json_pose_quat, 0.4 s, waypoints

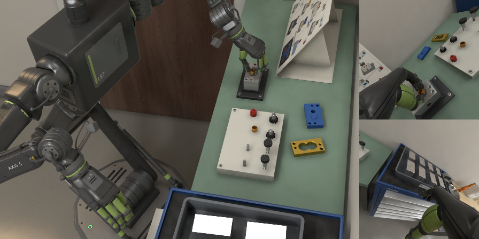R 401 -374 204, 0 0 -100, 100 0 0, 96, tips 15 -12 123, 21 106 124, 4 106 125, -13 107 122, -28 104 102. L 401 341 81, 1 2 -100, -98 -17 -1, 11, tips 16 -35 123, 24 -60 125, 7 -61 125, -10 -43 56, -22 -42 51. Base. Camera 1031 -796 1302, -44 51 -74, 82 57 -10
{"right": {"position": [0.401, -0.374, 0.204], "rotation": [0.001, -0.707, -0.707, 0.000], "gripper": 0.096, "thumb": [0.015, -0.012, 0.123], "index": [0.021, 0.106, 0.124], "middle": [0.004, 0.106, 0.125], "ring": [-0.013, 0.107, 0.122], "little": [-0.028, 0.104, 0.102]}, "left": {"position": [0.401, 0.341, 0.081], "rotation": [0.009, -0.766, 0.642, 0.004], "gripper": 0.011, "thumb": [0.016, -0.035, 0.123], "index": [0.024, -0.060, 0.125], "middle": [0.007, -0.061, 0.125], "ring": [-0.010, -0.043, 0.056], "little": [-0.022, -0.042, 0.051]}, "base": [0.000, 0.000, 0.000]}

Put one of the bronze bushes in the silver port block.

{"left": {"position": [0.401, 0.341, 0.074], "gripper": 0.000, "thumb": [0.016, -0.042, 0.121], "index": [0.023, -0.057, 0.124], "middle": [0.006, -0.056, 0.123], "ring": [-0.011, -0.043, 0.056]}}
